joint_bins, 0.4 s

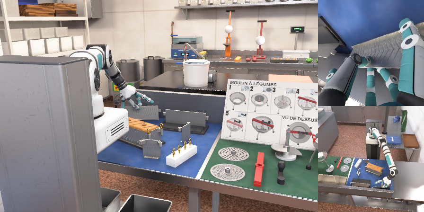R joints -24 80 34 -35 65 19, 810 188 73, 28 -44 -85, 93 36 12, 0, tips 0 -5 144, 91 -30 144, 5 7 147, -6 7 148, -94 -31 143. Torso joints 801. Base. Camera -588 -529 552, 88 37 -29, 38 -92 -2

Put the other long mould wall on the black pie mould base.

130 109 149 127 126 131 39 128 128 128 128 128 128 128 128 128 128 128 128 133 130 130 128 128 128 128
